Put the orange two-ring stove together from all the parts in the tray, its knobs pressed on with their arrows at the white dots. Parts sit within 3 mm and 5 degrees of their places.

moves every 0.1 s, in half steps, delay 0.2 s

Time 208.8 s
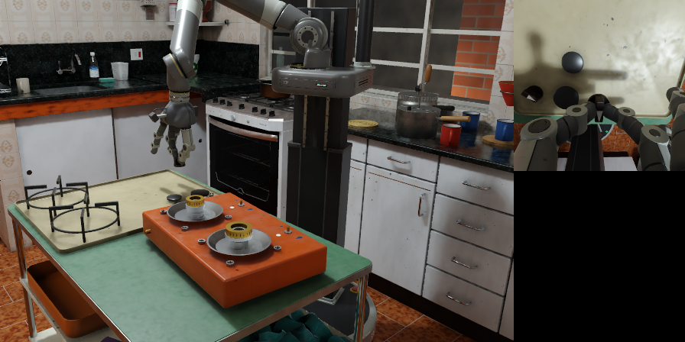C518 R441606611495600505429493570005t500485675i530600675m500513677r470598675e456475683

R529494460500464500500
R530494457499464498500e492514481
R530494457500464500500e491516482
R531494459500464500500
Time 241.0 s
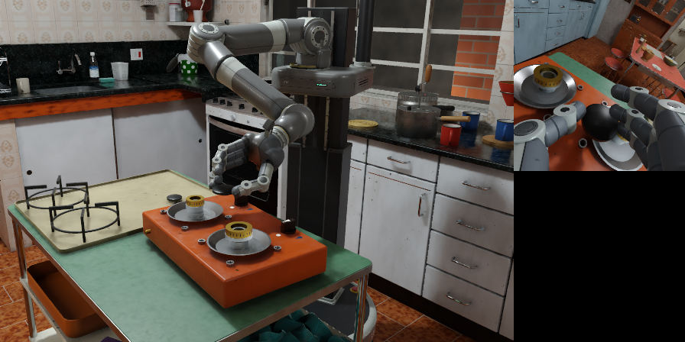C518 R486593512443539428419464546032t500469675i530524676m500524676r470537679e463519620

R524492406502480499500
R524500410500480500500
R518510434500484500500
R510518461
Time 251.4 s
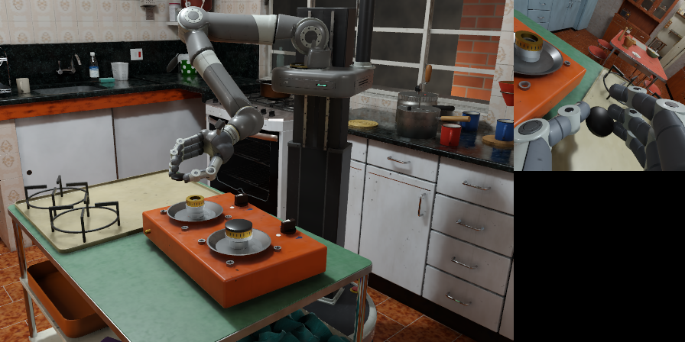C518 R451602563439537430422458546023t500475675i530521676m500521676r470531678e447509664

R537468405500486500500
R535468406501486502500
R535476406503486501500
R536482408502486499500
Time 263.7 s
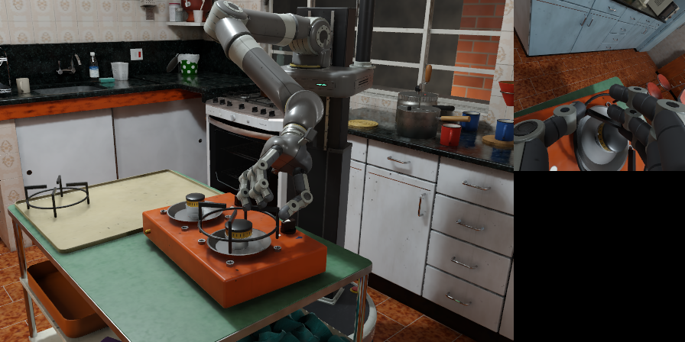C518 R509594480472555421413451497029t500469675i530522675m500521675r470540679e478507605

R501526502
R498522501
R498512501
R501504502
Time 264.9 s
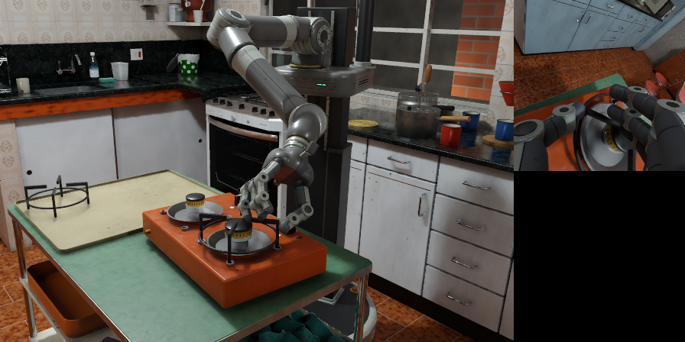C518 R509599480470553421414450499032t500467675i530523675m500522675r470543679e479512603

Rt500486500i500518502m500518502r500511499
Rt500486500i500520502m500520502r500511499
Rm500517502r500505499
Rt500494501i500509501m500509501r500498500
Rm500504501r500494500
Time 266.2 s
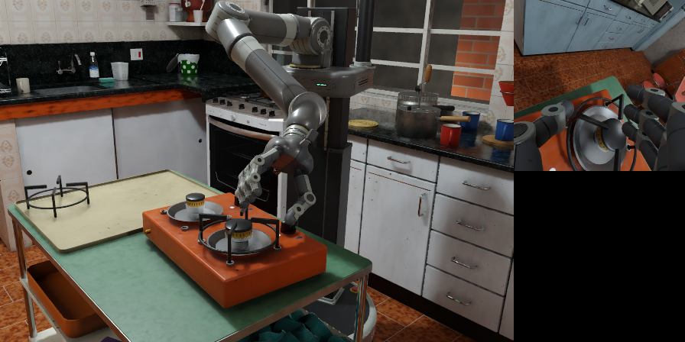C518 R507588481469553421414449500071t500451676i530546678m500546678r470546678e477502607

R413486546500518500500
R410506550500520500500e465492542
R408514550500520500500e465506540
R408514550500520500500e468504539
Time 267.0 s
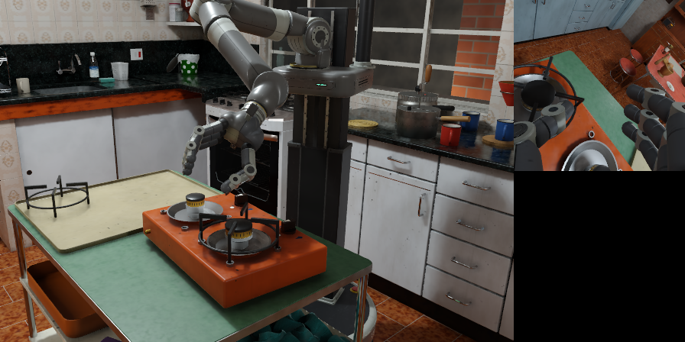C518 R470584502450554432416451523071t500451676i530546678m500546678r470546678e463497625

R408516550500520500500e479504534
R410516550500520500500e479508534
R410516550500522500500e482506531
R408516550500522500500e484504530
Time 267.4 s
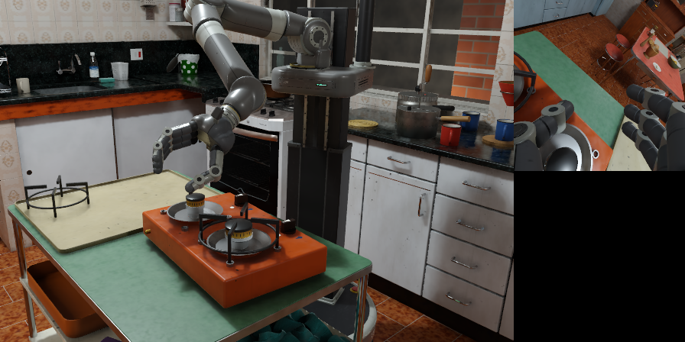C518 R453587512442554439419451534071t500451676i530546678m500546678r470546678e459497631

R410514550497520499500e484508530
R410516550497520499500e484510530
R408516550500520500500e487508527
R409516548500520500500e488510524
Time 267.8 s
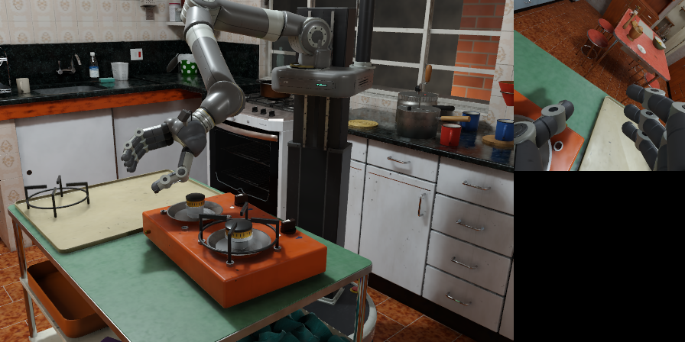C518 R430591525433553449426453548071t500451676i530546678m500546678r470546678e454499640

R409514548500520500500e488514524
R410516550500520500500e489516522
R408516550500520500500e491512521
R410514550500520500500e492512518
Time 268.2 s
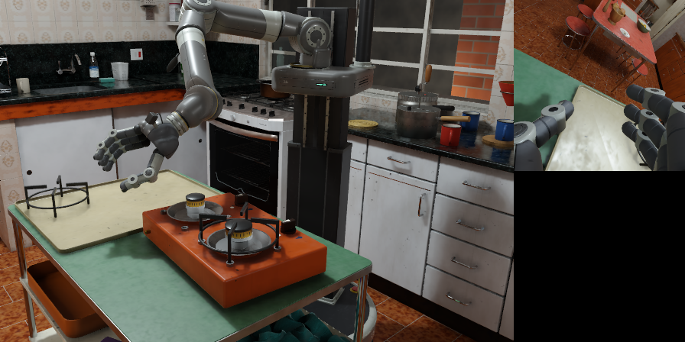C518 R410594536426554460434453559071t500451676i530546678m500546678r470546678e452502646

R410514550500520500500e493518514
R410516550499520498500e493520514
R410516550499520498500e494522511
R410514550500520500500
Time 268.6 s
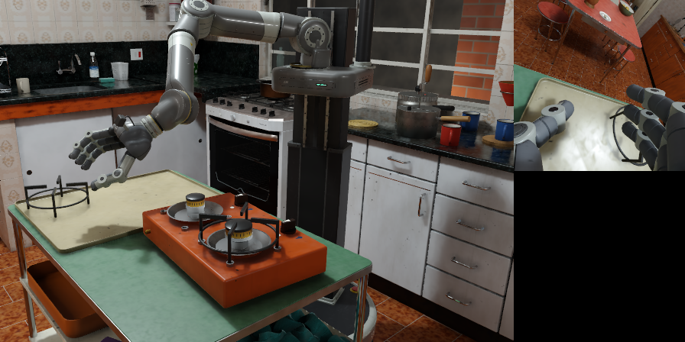C518 R389598548421554472444453568071t500451676i530546678m500546678r470546678e450506649

R412516549500518500500
R415512546498516501500
R431510537500514500500e498524501
R452508526500510500500e498522501
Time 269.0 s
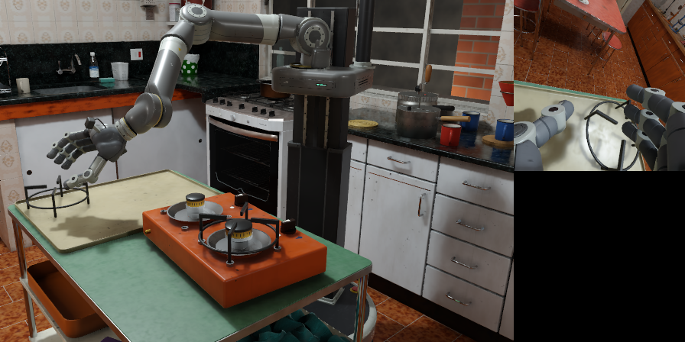C518 R369601559418554483454454576071t500451676i530546678m500546678r470546678e450510650

R477504514500506500500
hold
hold
hold
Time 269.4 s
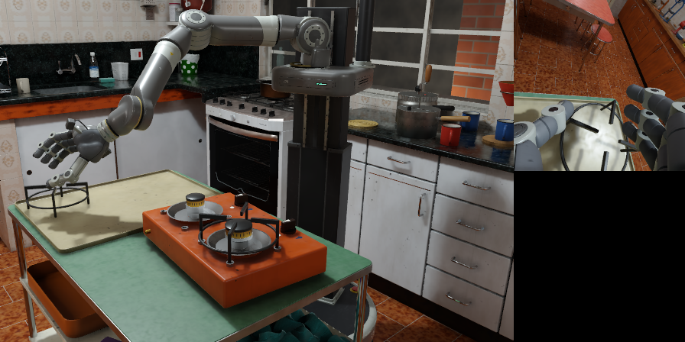C518 R360603564417555488459454579071t500451676i530546678m500546678r470546678e449513650

hold
R499514498
R499532498
R501546497
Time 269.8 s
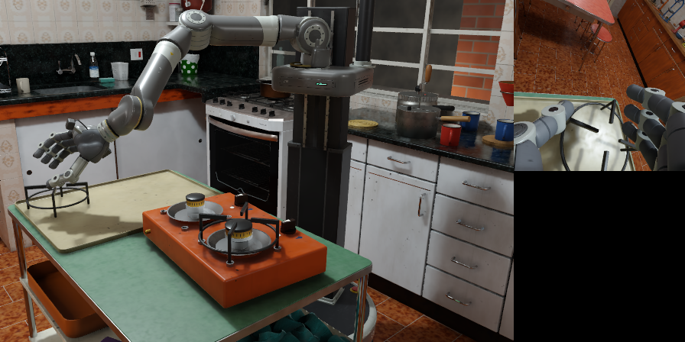C518 R361603564417555488459454579071t500451676i530546678m500546678r470546678e449513650

R501548497
R500544500
R501536502
R502520499
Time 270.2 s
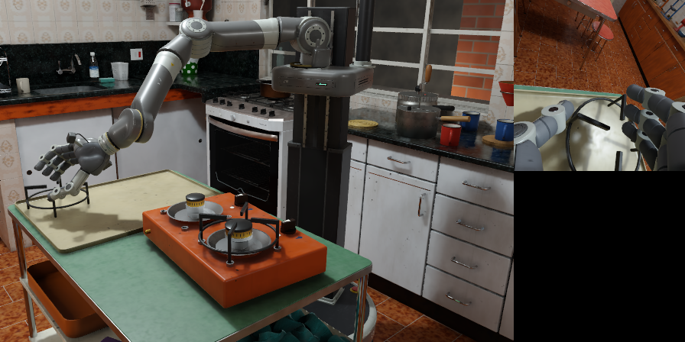C518 R360613563417555488459454579071t500451676i530546678m500546678r470546678e450519647

Re500510504
hold
hold
Rt500504500i500496500m500496500r500496500
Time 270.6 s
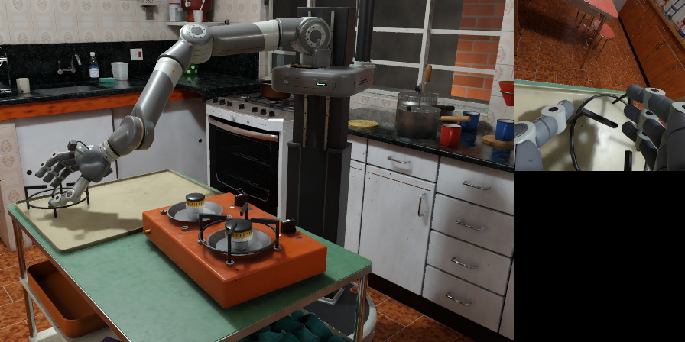C518 R361617563417555488459454579071t500451676i530546678m500546678r470546678e451523646

Rt500512500i500488500m500488500r500488500
R501498502t500512500i500488500m500488500r500488500
Rt500512500i500488500m500488500r500488500
Rt500513500i500488500m500487500r500488500
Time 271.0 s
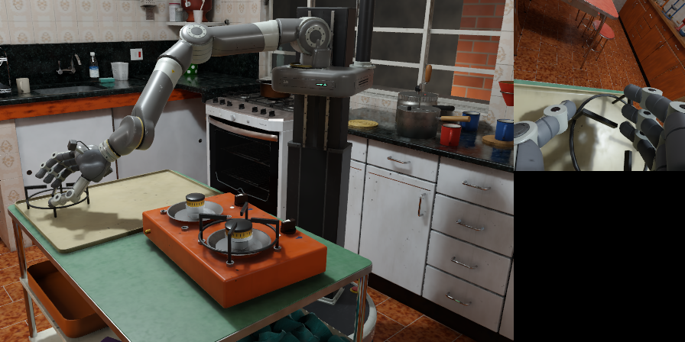C518 R361616563417555488459454579055t500459676i530537678m500537678r470538678e451523647

Rt500504499i500499500m500499500r500498500
Rt500511497i500498499m500498499r500494498
Rt500517494i500497498m500497498r500488497
Rt500519493i500494497m500494497r500486496
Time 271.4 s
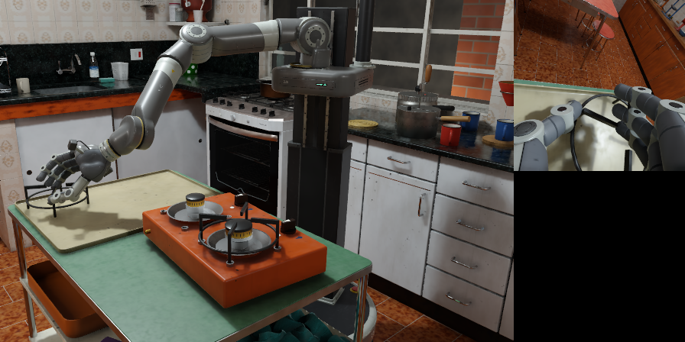C518 R361616563417555488459454579043t500463677i530530678m500530678r470537679e451523647

Rt500520494i500492498m500491498r500482496
Rt500518495m500494499r500480496
Rt500516496
Ri500498500m500498500r500477495
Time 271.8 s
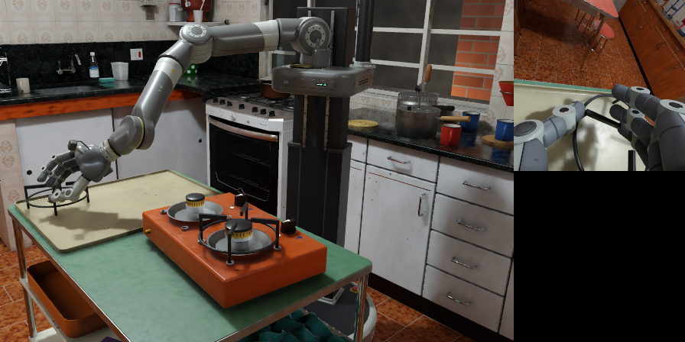C518 R361616563417555488459454579031t500468675i530524675m500523676r470540679e451523647

Rt500516496i500498500m500498500r500475494
hold
hold
R500496500
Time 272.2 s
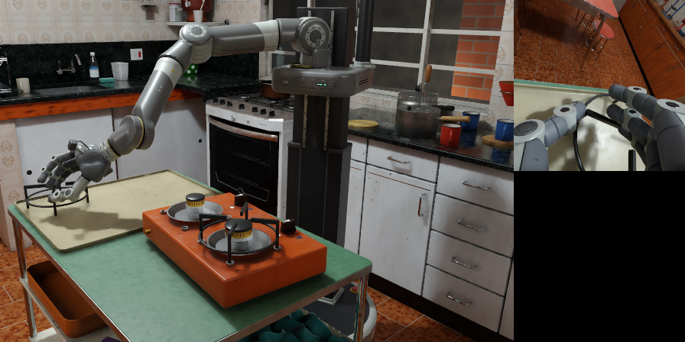C518 R361616563417555488459454579027t500469675i530520675m500520676r470540679e451523647

R502478499
R504456498500498500500
R516430496500494500500
R533414491501492502500
R561426480501486502500e497434529
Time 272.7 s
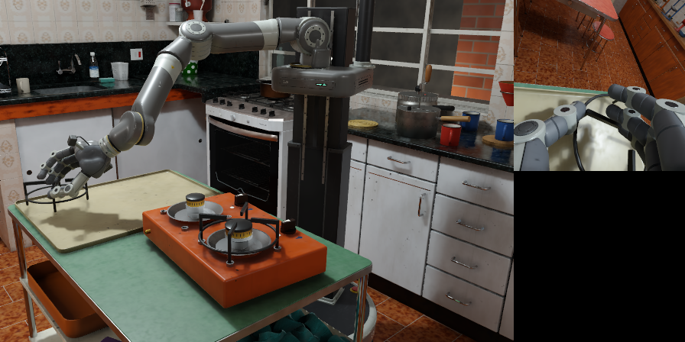C518 R361612563417555487458455579027t500469675i530520675m500519676r470540679e450519648

R584450472502478499500e497448529
R595468468503474501500e499460524
R596476470503474501500
R599482466501474502500
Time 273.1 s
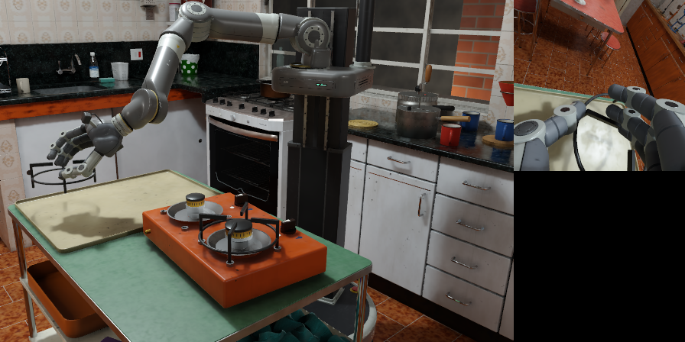C518 R376596558419554476448454572027t500469675i530520675m500519676r470540679e449503656

R599480466501474502500e504470509
R599482468502474499500e503478507
R597480467502472499500e504478505
R597480467503472501500e505478502
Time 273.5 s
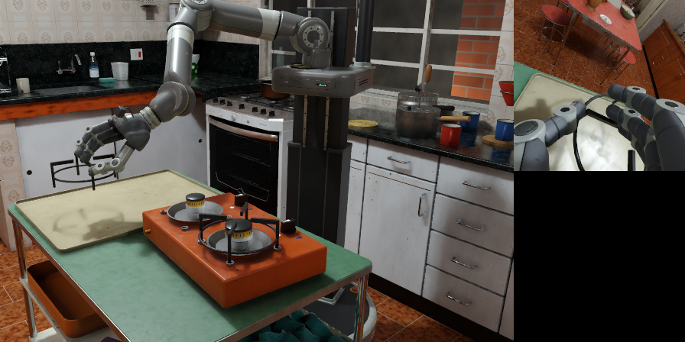C518 R395593551424554463437454562027t500469675i530520675m500519676r470540679e450498658

R597480467501472502500
R597482467501472502500
R597480467501472502500e506480493
R597480467502472499500e506484493
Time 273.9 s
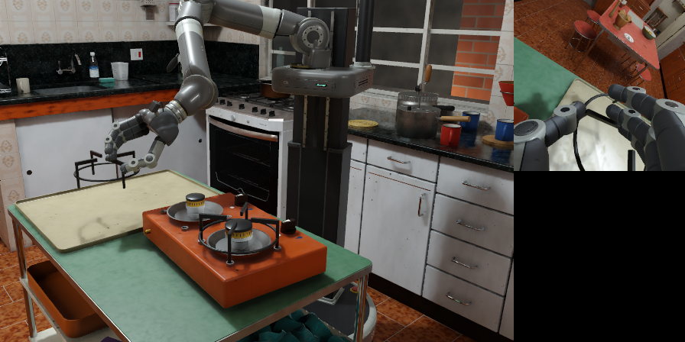C518 R419588543435554447424453545027t500469675i530520675m500519676r470540679e451492658

R597482467502474499500e507482491
R597480467501474502500e508486484
R596480465501472502500e508486484
R597480467501472502500e511482480
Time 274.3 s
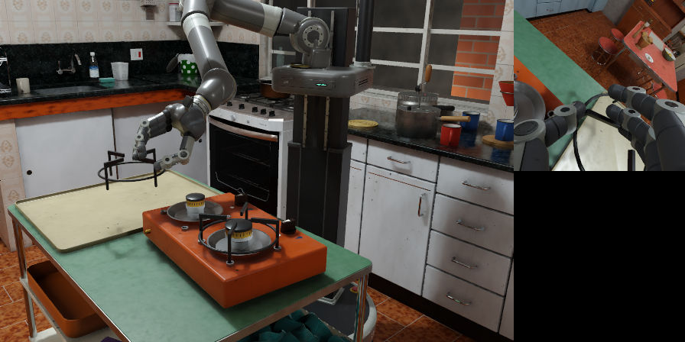C518 R441584535447554435417452529027t500469675i530520675m500519676r470540679e452489656

R595482468501472502500e514482475
R597488467502474499500e511492474
R594500466502474499500
R585528470501476502500
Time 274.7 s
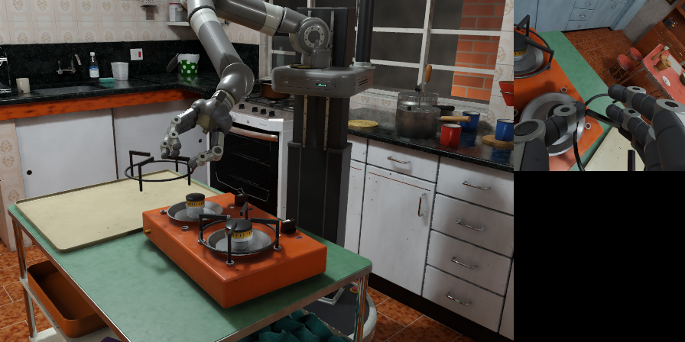C518 R462580527461554425413451511027t500469675i530520675m500519676r470540679e455486651

R568552477501482502500
R541558485500488500500
R517548495e491550489
R503526501
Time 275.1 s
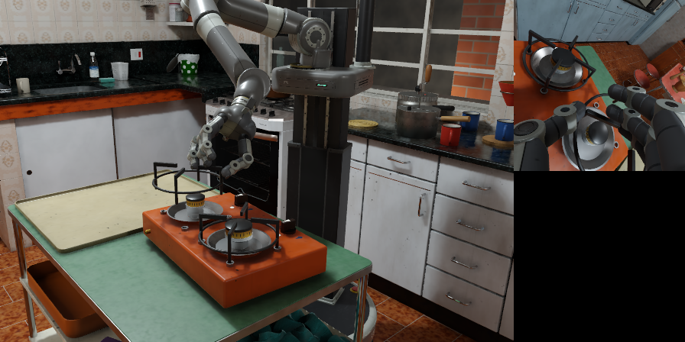C518 R478586521472554421413451498027t500469675i530520675m500519676r470540679e455491644

hold
hold
hold
R503504501499502503500
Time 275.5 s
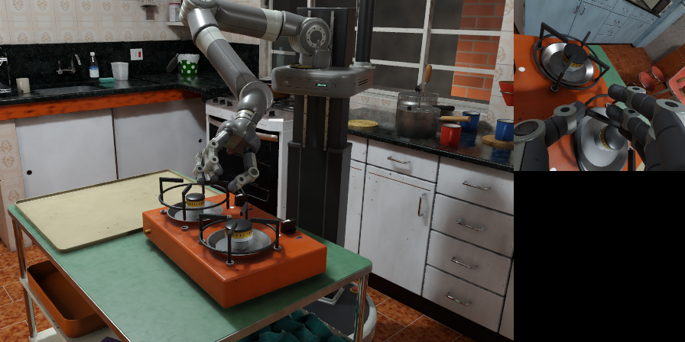C518 R480593520474554420413452496027t500469675i530520675m500519676r470540679e454498643

R503510501497504503500
R503518501
R500524500
R500522500t500515496r500474493
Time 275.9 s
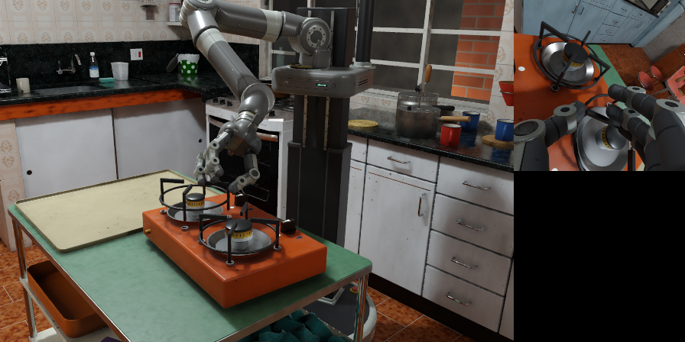C518 R481594520472553420413451498027t500469675i530520675m500519676r470540679e454502642

R500516500
R501508502
R501502502501502502500
hold
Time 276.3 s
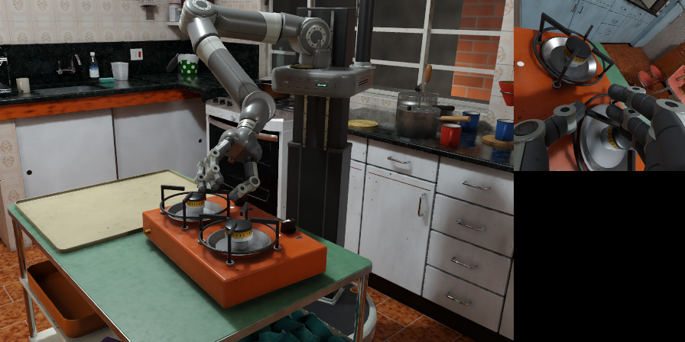C518 R481599520472553420413451498027t500469676i530520675m500519676r470540679e453505641

hold
R500500500500500500500t500512497r500481496
Rt500504499r500493499
Rt500499500i500501500m500501500r500501500
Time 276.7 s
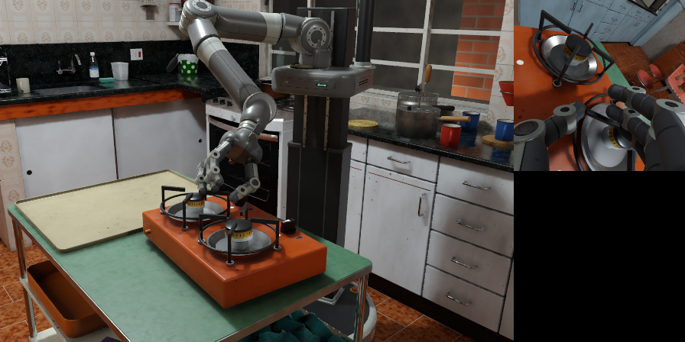C518 R481599520471553420413451499028t500468676i530520675m500519676r470540679e453505641

Rt500498500i500502500m500502500r500502500
Rt500496500i500504500m500504500r500503500
Rt500495500i500505500m500505500r500503500
Rt500487500i500518502m500519502r500511499
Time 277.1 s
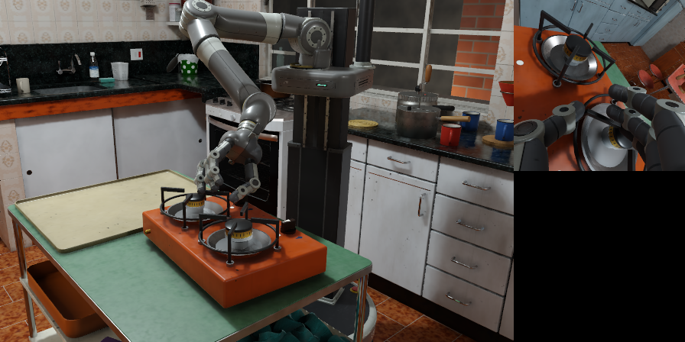C518 R481599520471553420413451499031t500466676i530522675m500521676r470543679e453505641

Rt500487500i500521502m500522502r500512499
Ri500518502m500519502r500506499
Ri500510501r500499500
Ri500505501r500494500
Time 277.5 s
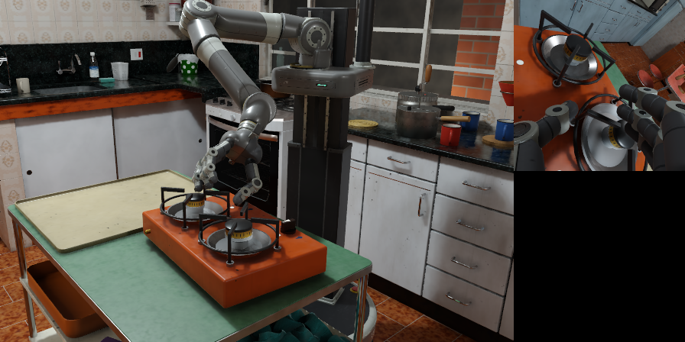C518 R481599520471553420413451499063t500455676i530541677m500541678r470553678e453505640

Rm500502500r500494500
R500496500
R500482500
R503462501499500498500
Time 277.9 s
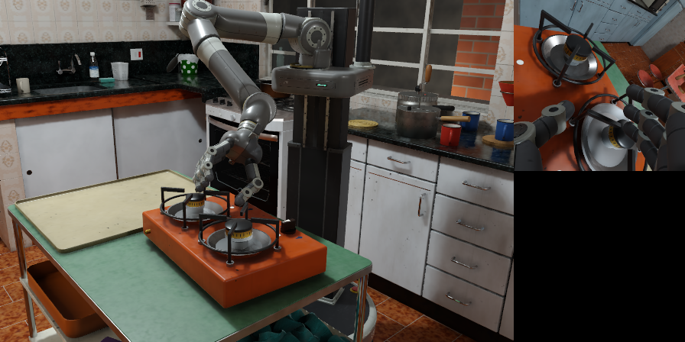C518 R481599520471553420413451499070t500452676i530545678m500545678r470547678e453505640

R515442505498504494500e500460515
R531430511498508490500e505456511
R554438517497512482500e506468504
R573452520495516476500e503486497
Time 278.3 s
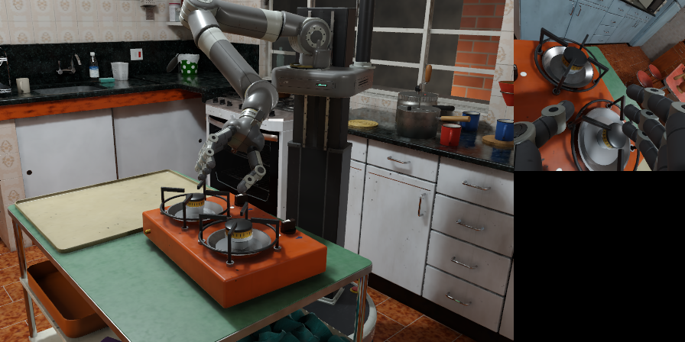C518 R483589521471553420412453501070t500452676i530545678m500545678r470547678e454499642

R578462522494518474500e504502488
R578466522494518474500e505508481
R578470522496516474500e508508477
R573470520496516476500e509508475
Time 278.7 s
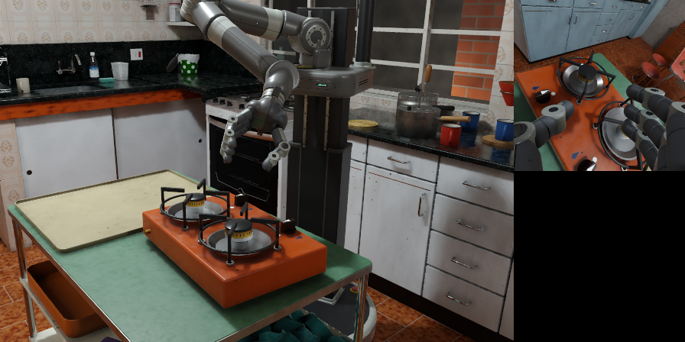C518 R500578527472555422405472515070t500452676i530545678m500546678r470547678e455496641

R558476515496512480500
R539484512497508486500
R519492505498504494500
R507498501499502498500
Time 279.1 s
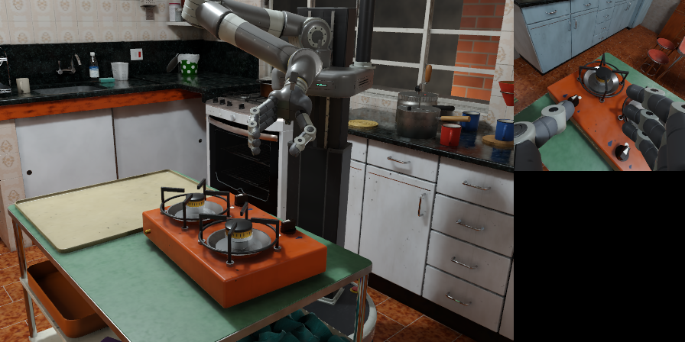C518 R513573530473557423404487525070t500452676i530545678m500546678r470547678e457497636

hold
hold
hold
hold
hold
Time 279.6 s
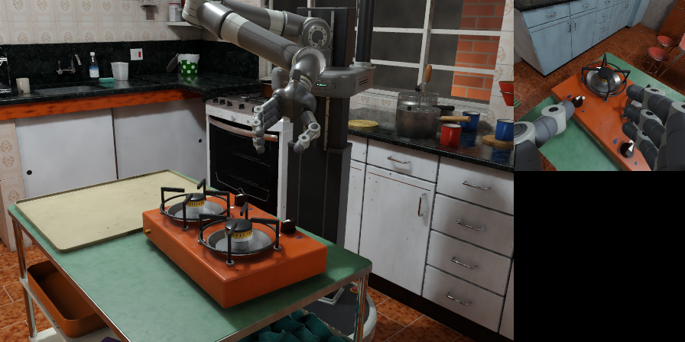C518 R514573530473557423404488525070t500452676i530545678m500546678r470547678e457497636

R499502498
hold
hold
hold
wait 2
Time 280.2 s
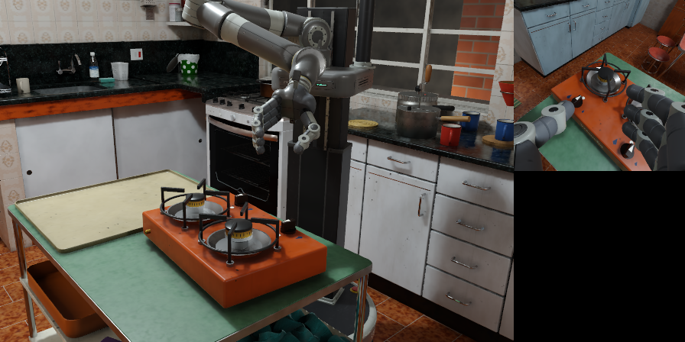C518 R514573530473557423404488525070t500452676i530545678m500546678r470547678e457497635

hold
hold
hold
hold
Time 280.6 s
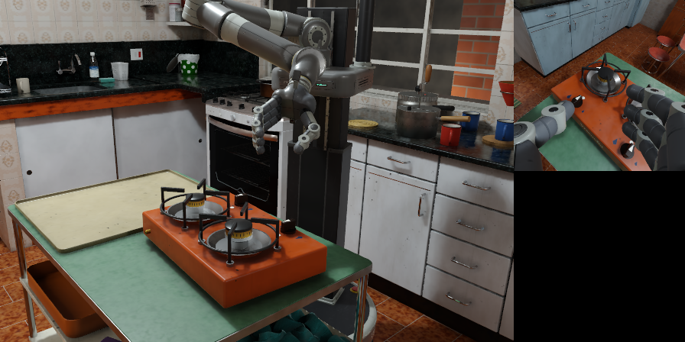C518 R514573530473557423404488525070t500452676i530545678m500546678r470547678e457497635

hold
hold
hold
hold
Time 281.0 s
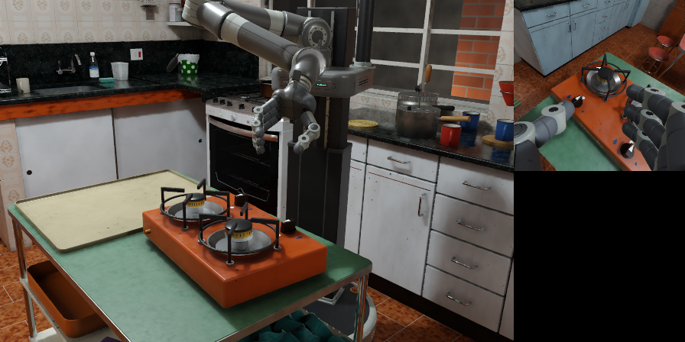C518 R514573530473557423404488525070t500452676i530545678m500546678r470547678e457497635

done
